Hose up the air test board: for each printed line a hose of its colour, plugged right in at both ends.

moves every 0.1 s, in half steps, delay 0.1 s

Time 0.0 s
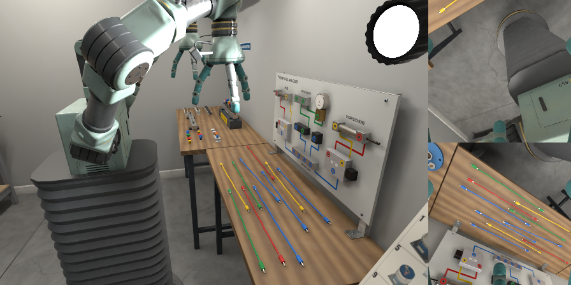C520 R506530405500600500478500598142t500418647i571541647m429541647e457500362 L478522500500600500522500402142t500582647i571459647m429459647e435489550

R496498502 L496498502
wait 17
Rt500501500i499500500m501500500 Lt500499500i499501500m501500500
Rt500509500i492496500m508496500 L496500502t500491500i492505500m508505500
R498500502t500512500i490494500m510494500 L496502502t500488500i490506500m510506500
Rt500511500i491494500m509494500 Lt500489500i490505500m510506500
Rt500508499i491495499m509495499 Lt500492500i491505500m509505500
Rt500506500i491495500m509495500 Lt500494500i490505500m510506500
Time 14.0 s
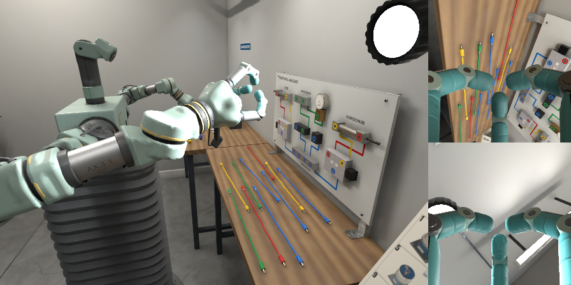C520 R523521384576479562446426541015t500484633i513508633m487508633e413547323 L478587586569573500549453573016t500516633i514492632m486492633e373559609

R547632516518524551500e544550498
R537640530498520550500e546546498
R525630533470516539500e546534502
R515610529443510526500e542520502
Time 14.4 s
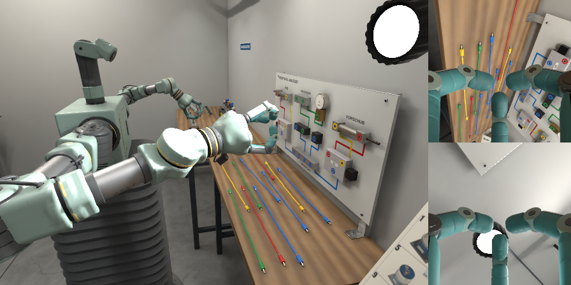C520 R532541384588494548473411537015t500484633i513508633m487508633e420556322 L478586586569573500549453573016t500516633i514492632m486492633e373559609

R507588520427502513500e536512501
R501572514422494507500e532508501
R495566514422488505500e530504505
R491564514422484505500e530502503
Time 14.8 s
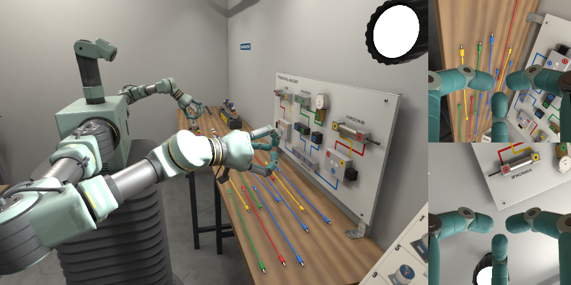C520 R534559388589518542484427566015t500484633i513508633m487508633e425559323 L478586586569573500549453573016t500516633i514492632m486492633e373559609

R487562515424478505500e530502503
R483556515426474505500e528502503
R479550513428470505500e526500503
R478546511430468503500e524498505
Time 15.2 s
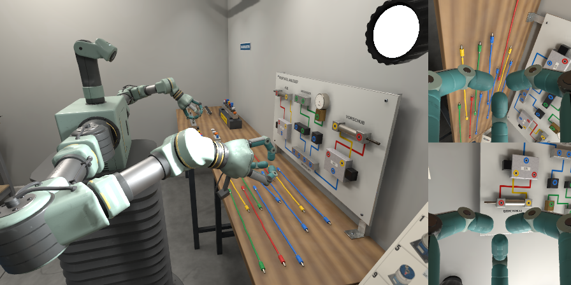C520 R533570391584538539476461589015t500484633i513508633m487508633e429559324 L478587586569573500549453573016t500516633i514492632m486492633e373559609

R478538509432466501500e524498505
R480532505436466499500e522498505
R480528503440464498500e520498505
R482522503444464498500e518498505
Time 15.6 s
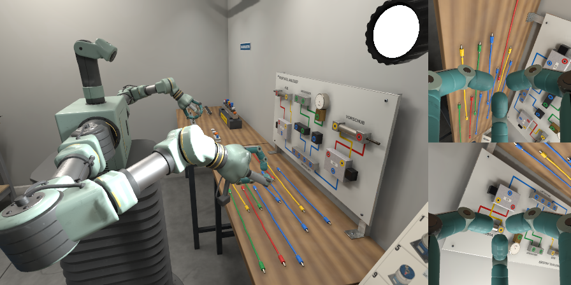C520 R529578392577553536459496591015t500484633i513508633m487508633e432559324 L478587586569573500549453573016t500516633i514492632m486492633e373559609

R480520503448466498500
R482518501452466500500
R482516501458468500500
R484514499462470500500
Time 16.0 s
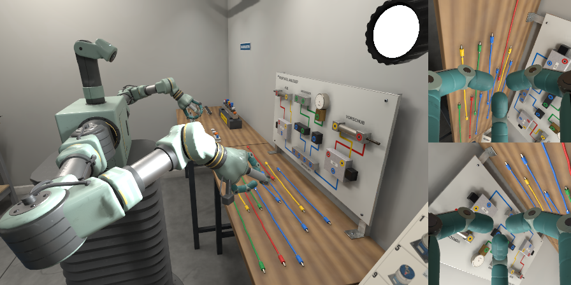C520 R526582392571562533443523579015t500484633i513508633m487508633e435559325 L478587586569573500549453573016t500516633i514492632m486492633e373559609

R484514499466472499500
R484510499468474499500
R484508499472476501500
R486506499476478501500
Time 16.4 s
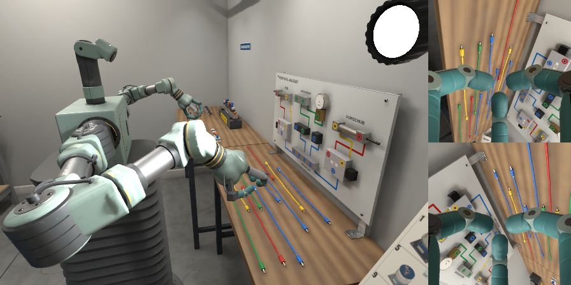C520 R524585392566568531431538562015t500484633i513508633m487508633e436559325 L478586586569573500549453573016t500516633i514492632m486492633e373559609

R490504500480482501500
R492504500484486499500
R492502500488490500500
hold
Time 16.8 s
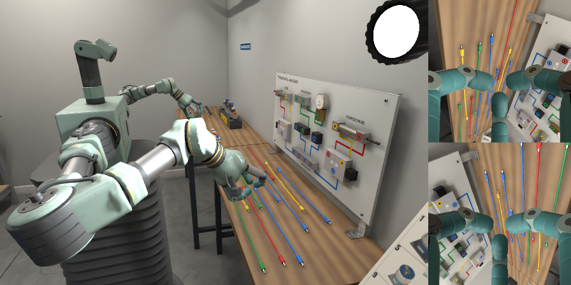C520 R522586392563572530425545549015t500484633i513508633m487508633e437558326 L478586586569573500549453573016t500516633i514492632m486492633e373559609

R496498500496496500500
R498498500
R498498500
hold
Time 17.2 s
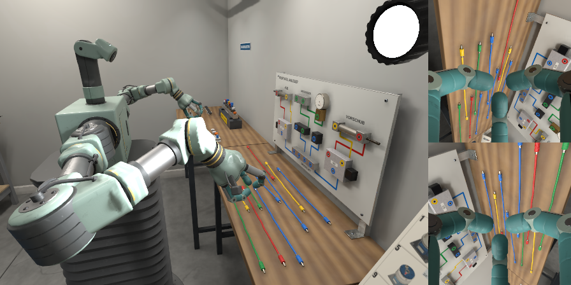C520 R522586392562573529424547545015t500484633i513508633m487508633e437558326 L478586586569573500549453573016t500516633i514492632m486492633e373559609

hold
hold
hold
R498498498
hold
hold
R498498498
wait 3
B501500500
B508501499
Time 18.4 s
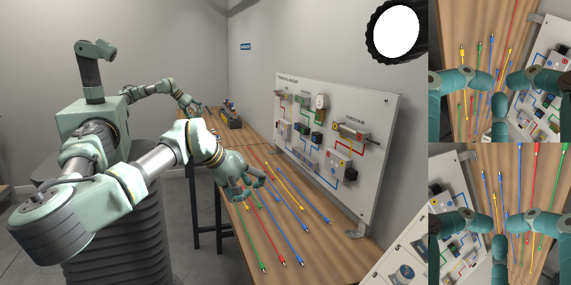C520 R522587392562573529424547545015t500484633i513508633m487508633e437558326 L478586586569573500549453573016t500516633i514492632m486492633e373559609

B518503498
B530505496
L510504504500500502500 B540507495
L510504504 B548508494
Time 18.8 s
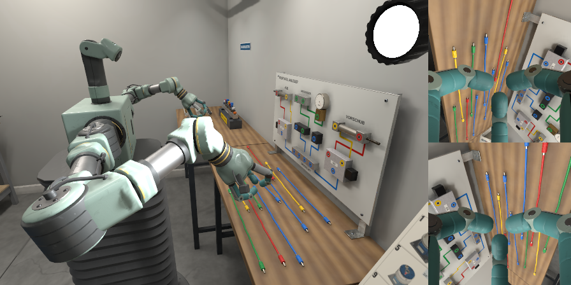C520 R528586393562573529424547545015t500484633i513508633m487508633e443558328 L486586588569572500550453573016t500516633i514492632m486492633e380559612

B553508494
B554508493
B553508493
B548508494
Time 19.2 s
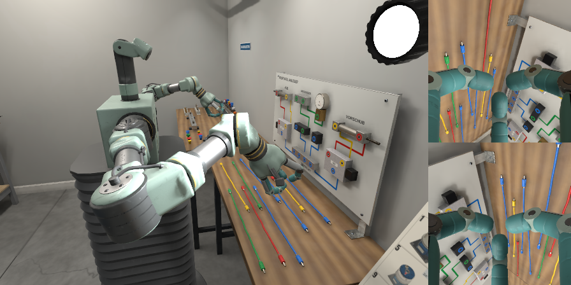C520 R550587400562573527425547547015t500484633i513508633m487508633e461558335 L511587595568573498552454572016t500516633i514492632m486492633e403559620

B542506495
B533505496
B523504497
B510502498
